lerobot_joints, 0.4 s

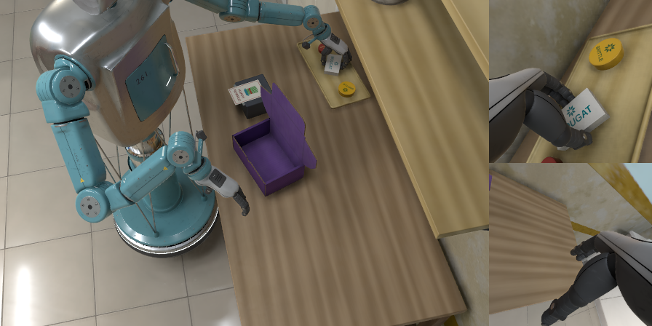R joints 39 33 -30 119 27 -98 39, 493 -212 265, 0 0 -100, 100 0 0, 96, tips 15 -12 123, 21 106 124, 4 106 125. L joints 24 35 10 48 42 -43 -22, 485 580 20, 0 0 -100, -96 -26 0, 52, tips 15 -8 125, 22 -75 125, 4 -75 126. Torso joints 375. Base. Camera 902 -762 1543, -28 45 -85, 87 48 -3
{"right_j1.pos": 39.2, "right_j2.pos": 33.0, "right_j3.pos": -29.6, "right_j4.pos": 118.8, "right_j5.pos": 27.2, "right_j6.pos": -97.9, "right_j7.pos": 39.2, "right_grip.pos": 100, "right_thumb_x.pos": 15.0, "right_thumb_y.pos": -12.0, "right_thumb_z.pos": 123.1, "right_index_x.pos": 21.2, "right_index_y.pos": 105.6, "right_index_z.pos": 124.3, "right_middle_x.pos": 4.0, "right_middle_y.pos": 106.3, "right_middle_z.pos": 125.3, "left_j1.pos": 24.1, "left_j2.pos": 35.4, "left_j3.pos": 10.1, "left_j4.pos": 47.9, "left_j5.pos": 42.2, "left_j6.pos": -43.3, "left_j7.pos": -21.7, "left_grip.pos": 54, "left_thumb_x.pos": 15.3, "left_thumb_y.pos": -8.5, "left_thumb_z.pos": 124.7, "left_index_x.pos": 21.5, "left_index_y.pos": -75.3, "left_index_z.pos": 125.4, "left_middle_x.pos": 4.4, "left_middle_y.pos": -75.3, "left_middle_z.pos": 125.6, "t1.pos": 375.4, "forward.pos": 0.0, "left.pos": 0.0, "turn_left.pos": 0.0}

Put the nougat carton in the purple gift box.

{"right_j1.pos": 39.1, "right_j2.pos": 33.0, "right_j3.pos": -29.6, "right_j4.pos": 118.8, "right_j5.pos": 27.3, "right_j6.pos": -97.9, "right_j7.pos": 39.2, "right_grip.pos": 100, "right_thumb_x.pos": 15.0, "right_thumb_y.pos": -12.0, "right_thumb_z.pos": 123.1, "right_index_x.pos": 21.2, "right_index_y.pos": 105.6, "right_index_z.pos": 124.3, "right_middle_x.pos": 4.0, "right_middle_y.pos": 106.3, "right_middle_z.pos": 125.3, "left_j1.pos": 21.9, "left_j2.pos": 36.4, "left_j3.pos": 10.7, "left_j4.pos": 53.9, "left_j5.pos": 40.9, "left_j6.pos": -46.9, "left_j7.pos": -17.8, "left_grip.pos": 36, "left_thumb_x.pos": 15.4, "left_thumb_y.pos": -18.0, "left_thumb_z.pos": 123.7, "left_index_x.pos": 21.4, "left_index_y.pos": -68.8, "left_index_z.pos": 124.4, "left_middle_x.pos": 4.4, "left_middle_y.pos": -71.5, "left_middle_z.pos": 124.5, "t1.pos": 375.4, "forward.pos": 0.0, "left.pos": -0.1, "turn_left.pos": 0.0}
